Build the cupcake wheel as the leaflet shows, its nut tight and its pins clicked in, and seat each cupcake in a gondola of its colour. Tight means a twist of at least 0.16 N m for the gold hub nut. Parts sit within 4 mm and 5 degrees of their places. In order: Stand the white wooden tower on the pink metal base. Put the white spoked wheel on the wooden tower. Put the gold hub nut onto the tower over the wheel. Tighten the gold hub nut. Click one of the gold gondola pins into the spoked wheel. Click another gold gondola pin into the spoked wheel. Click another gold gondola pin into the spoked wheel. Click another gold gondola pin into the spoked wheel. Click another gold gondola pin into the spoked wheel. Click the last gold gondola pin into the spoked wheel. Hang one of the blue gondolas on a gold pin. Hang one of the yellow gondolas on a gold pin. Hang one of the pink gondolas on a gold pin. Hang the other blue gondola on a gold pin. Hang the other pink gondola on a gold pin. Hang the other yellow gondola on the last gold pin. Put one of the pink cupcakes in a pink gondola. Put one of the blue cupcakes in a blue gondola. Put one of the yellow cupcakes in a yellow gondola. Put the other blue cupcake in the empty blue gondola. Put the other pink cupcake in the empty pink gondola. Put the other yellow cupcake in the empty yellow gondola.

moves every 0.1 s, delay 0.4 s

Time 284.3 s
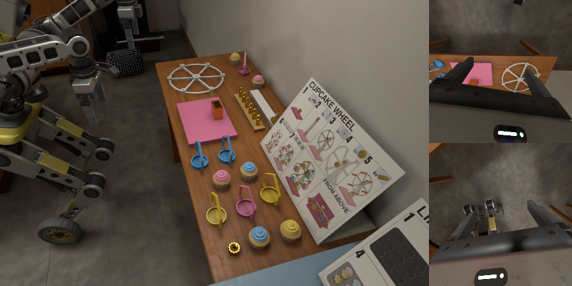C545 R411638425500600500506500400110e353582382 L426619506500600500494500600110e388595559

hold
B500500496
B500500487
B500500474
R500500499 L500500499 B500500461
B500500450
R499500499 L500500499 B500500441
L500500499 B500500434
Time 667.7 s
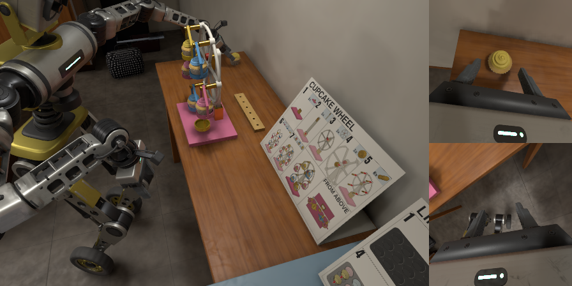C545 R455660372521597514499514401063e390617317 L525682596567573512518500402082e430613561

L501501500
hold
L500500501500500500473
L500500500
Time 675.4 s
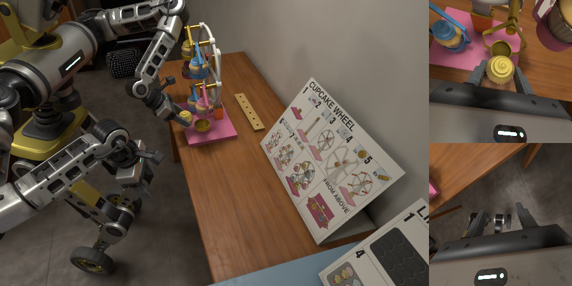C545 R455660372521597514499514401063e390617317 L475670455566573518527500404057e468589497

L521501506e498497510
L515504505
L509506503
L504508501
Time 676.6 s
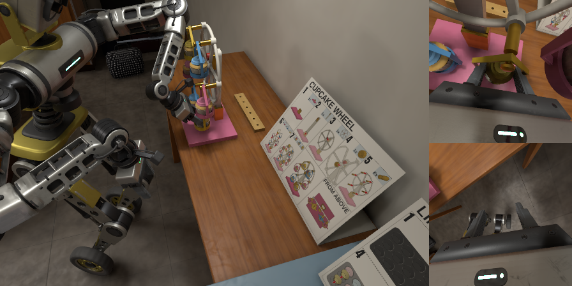C545 R455660372521597514499514401063e390618317 L490675459567572519527501404057e468593505

hold
hold
L498499499
L494496498
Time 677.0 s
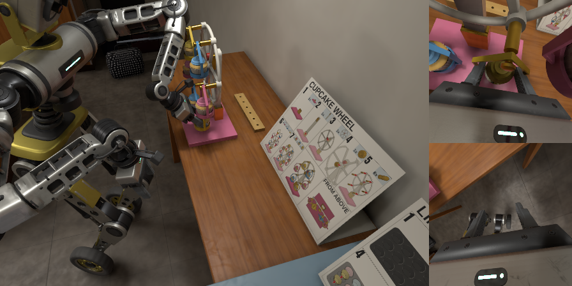C545 R455660372521597514499514401063e390618317 L490675459567572519527501404064e468593505

L488492497
L483489495
L478485493
L472482492500500501500
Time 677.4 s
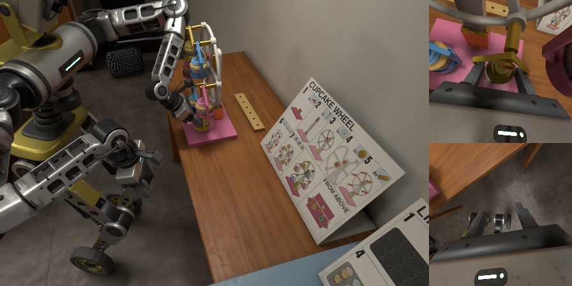C545 R455660372521597514500514401063e390618317 L489675459567572519527501404064e468592505

L471480493501502504500e498487491
L476481495502504507500
L481482494503505510500
L483484489504506513500
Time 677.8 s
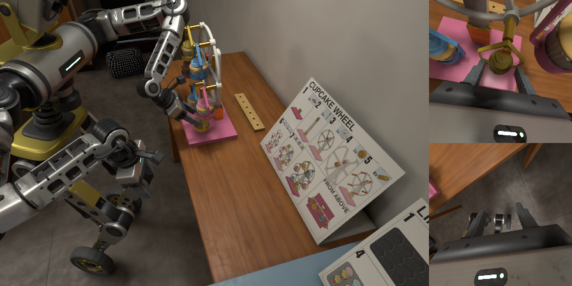C545 R455660372521597514499514401063e390618317 L481669456567572519527501404064e468590502

L484487484503507514500
L487490482503506513500
L490492482503505511500
L492494483502504509500
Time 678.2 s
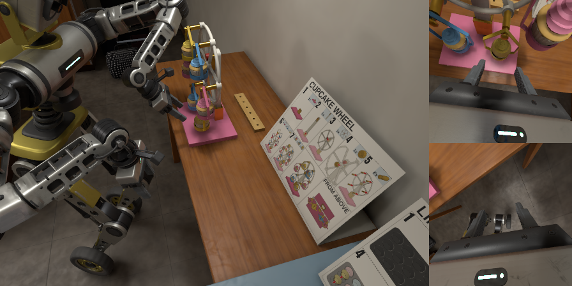C545 R455660372521597514500514401063e390617317 L469660453557581517518508402064e466584501

L494496487501503506500
L496498492501502504500
hold
L500500499
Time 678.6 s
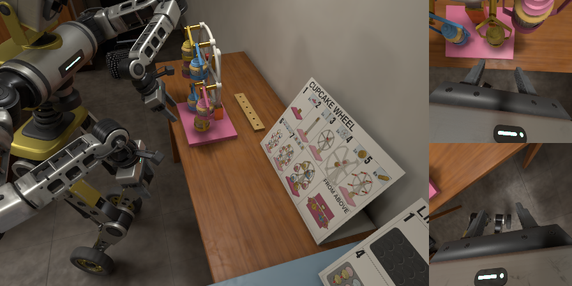C545 R455660372521597514499514401063e390617317 L465656446545588517509514401064e466582498

hold
hold
hold
hold
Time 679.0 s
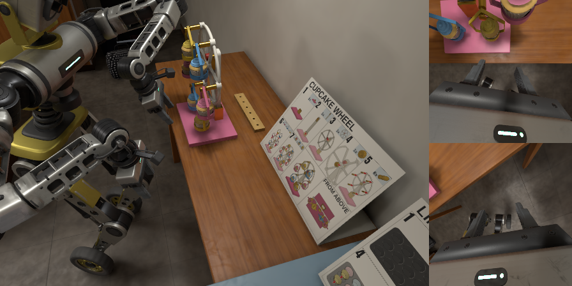C545 R455660372521597514499514401063e390617317 L463655443540590517506516401064e466582497

hold
hold
hold
hold
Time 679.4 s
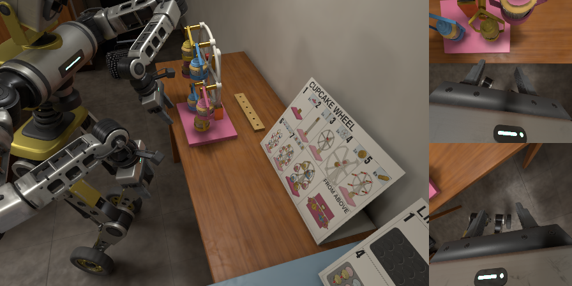C545 R455660372521597514499514401063e390617317 L463655442541590517506516401064e466582497

hold
hold
hold
hold
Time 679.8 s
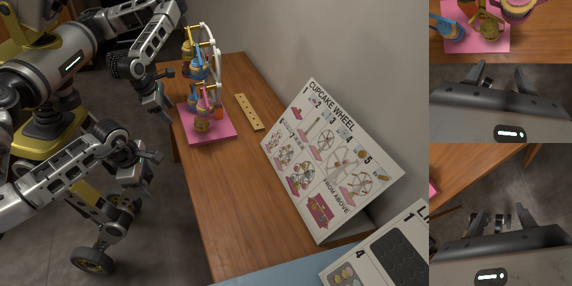C545 R455660372521597514499514401063e390617317 L463655443541590517506516401064e466582497

done
